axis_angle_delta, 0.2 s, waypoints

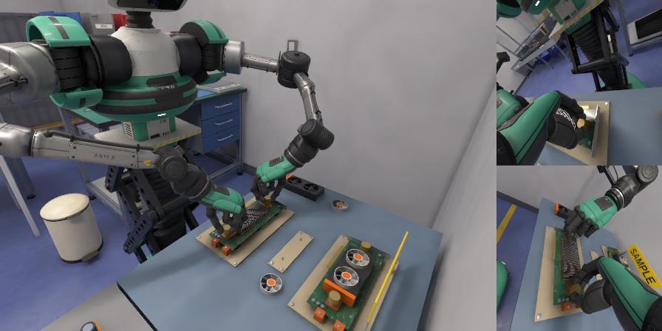R 406 -79 52, -1 0 -100, 50 87 -1, 11, tips 15 35 124, 24 61 125, 6 59 125, -10 43 56, -22 42 51. L 405 87 52, -1 -1 -100, 80 60 -1, 10, tips 16 -35 123, 24 -60 125, 6 -60 125, -10 -43 56, -22 -42 51. Base. Camera 753 -405 471, -57 67 -47, 76 66 1

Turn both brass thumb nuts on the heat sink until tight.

right position: -0.3 0.1 0.0; rotation: 0.00 0.00 -1.00 18.7; gripper: 0.0; thumb: 0.3 1.9 -0.7; index: -0.2 -1.0 -0.4; middle: 0.0 -0.6 -0.3; ring: 0.0 0.0 0.0; little: 0.0 0.0 0.0
left position: 0.0 -0.1 0.1; rotation: 0.03 0.00 -1.00 19.1; gripper: 0.0; thumb: 0.0 -1.6 -0.6; index: -0.2 0.9 -0.3; middle: 0.0 1.0 -0.4; ring: 0.0 0.0 0.0; little: 0.1 0.1 0.1
base: 0.0 0.0 0.0
